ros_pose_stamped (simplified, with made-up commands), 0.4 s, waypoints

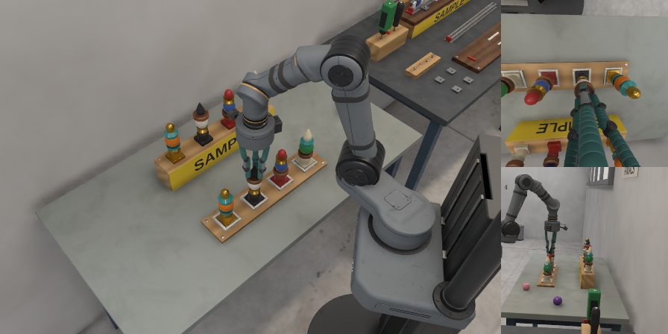R 456 -135 997, 0 0 -100, -11 99 0, 25. Base. Camera 276 707 2027, 14 -63 -76, -98 -22 0
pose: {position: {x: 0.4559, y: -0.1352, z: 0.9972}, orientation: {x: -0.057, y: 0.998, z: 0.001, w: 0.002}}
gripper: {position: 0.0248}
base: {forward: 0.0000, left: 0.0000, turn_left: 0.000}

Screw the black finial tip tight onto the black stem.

pose: {position: {x: 0.4559, y: -0.1352, z: 0.9975}, orientation: {x: -0.142, y: 0.990, z: 0.001, w: 0.001}}
gripper: {position: 0.0350}
